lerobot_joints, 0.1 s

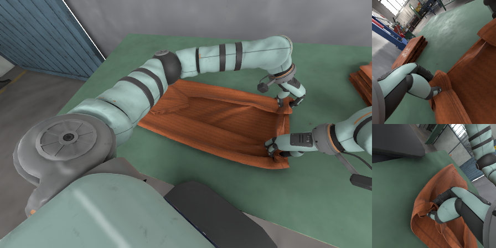R joints 78 54 -69 118 115 -65 -15, 390 -37 37, 0 -1 -100, -28 96 0, 1, tips 13 34 103, 17 48 105, 4 49 104. L joints 78 38 -59 83 104 -68 -1, 570 7 34, 0 0 -100, -27 96 0, 3, tips 13 -34 103, 17 -49 105, 4 -49 105. Torso joints 169. Base. Head 38 50. Camera 166 47 467, 32 40 -86, 60 -79 -14
{"right_j1.pos": 78.0, "right_j2.pos": 54.2, "right_j3.pos": -69.0, "right_j4.pos": 117.8, "right_j5.pos": 115.0, "right_j6.pos": -64.6, "right_j7.pos": -15.4, "right_grip.pos": 2, "right_thumb_x.pos": 13.2, "right_thumb_y.pos": 34.2, "right_thumb_z.pos": 102.9, "right_index_x.pos": 17.2, "right_index_y.pos": 47.6, "right_index_z.pos": 104.6, "right_middle_x.pos": 4.0, "right_middle_y.pos": 48.6, "right_middle_z.pos": 103.7, "left_j1.pos": 78.5, "left_j2.pos": 38.1, "left_j3.pos": -59.3, "left_j4.pos": 82.9, "left_j5.pos": 103.8, "left_j6.pos": -67.9, "left_j7.pos": -1.2, "left_grip.pos": 3, "left_thumb_x.pos": 13.1, "left_thumb_y.pos": -33.7, "left_thumb_z.pos": 103.0, "left_index_x.pos": 16.9, "left_index_y.pos": -48.9, "left_index_z.pos": 105.1, "left_middle_x.pos": 3.7, "left_middle_y.pos": -48.9, "left_middle_z.pos": 105.0, "t1.pos": 169.3, "forward.pos": 0.0, "left.pos": 0.0, "turn_left.pos": 0.0, "pan.pos": 38.0, "tilt.pos": 50.0}

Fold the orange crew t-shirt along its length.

{"right_j1.pos": 79.3, "right_j2.pos": 54.3, "right_j3.pos": -68.6, "right_j4.pos": 118.2, "right_j5.pos": 116.3, "right_j6.pos": -65.2, "right_j7.pos": -14.3, "right_grip.pos": 0, "right_thumb_x.pos": 14.9, "right_thumb_y.pos": 50.5, "right_thumb_z.pos": 95.7, "right_index_x.pos": 16.8, "right_index_y.pos": 35.7, "right_index_z.pos": 99.6, "right_middle_x.pos": 4.0, "right_middle_y.pos": 44.0, "right_middle_z.pos": 101.8, "left_j1.pos": 79.4, "left_j2.pos": 38.8, "left_j3.pos": -59.0, "left_j4.pos": 83.6, "left_j5.pos": 104.9, "left_j6.pos": -69.0, "left_j7.pos": -0.3, "left_grip.pos": 0, "left_thumb_x.pos": 15.3, "left_thumb_y.pos": -50.4, "left_thumb_z.pos": 95.9, "left_index_x.pos": 16.6, "left_index_y.pos": -35.8, "left_index_z.pos": 99.9, "left_middle_x.pos": 4.1, "left_middle_y.pos": -43.2, "left_middle_z.pos": 102.0, "t1.pos": 169.4, "forward.pos": 0.1, "left.pos": 0.0, "turn_left.pos": 0.0, "pan.pos": 38.0, "tilt.pos": 50.0}
